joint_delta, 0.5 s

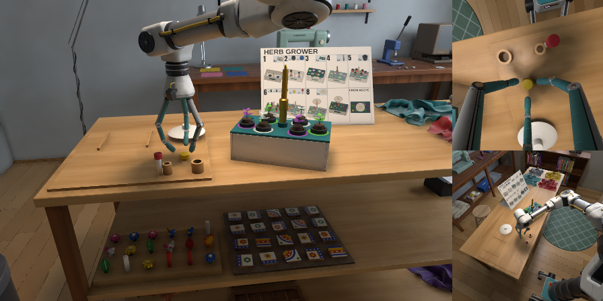R joints 58 51 -82 103 66 -78 5, 535 -266 53, 0 0 -100, 67 75 0, 46, tips 0 -29 200, 26 15 199, -26 15 199. Torso joints 506. Base. Camera -301 -303 408, 91 -9 -41, -11 -99 -2

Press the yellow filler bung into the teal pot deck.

R486494496486488517498499t500500500i500500500m500500500 B500500500
